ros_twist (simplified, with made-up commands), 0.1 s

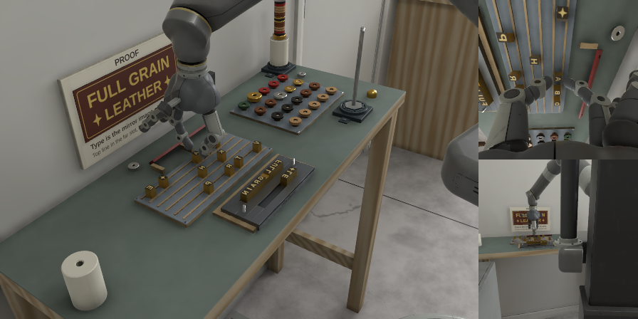R 589 402 56, 6 1 -100, 96 26 6, 20, tips 0 -23 176, 30 125 156, 0 20 178, -30 122 159. Base. Camera -170 885 631, 64 -51 -57, -64 -77 -3

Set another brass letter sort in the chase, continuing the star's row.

twist: {linear: {x: 0.000, y: 0.001, z: -0.045}, angular: {x: 0.00, y: 0.00, z: 0.00}}
gripper: {position: 0.021}
thumb: {thumb_x: 0.000, thumb_y: 0.000, thumb_z: 0.000}
index: {index_x: 0.000, index_y: 0.000, index_z: 0.000}
middle: {middle_x: 0.000, middle_y: 0.000, middle_z: 0.000}
ring: {ring_x: 0.000, ring_y: 0.000, ring_z: 0.000}
cmd_vel: {linear: {x: 0.000, y: 0.000}, angular: {z: 0.00}}
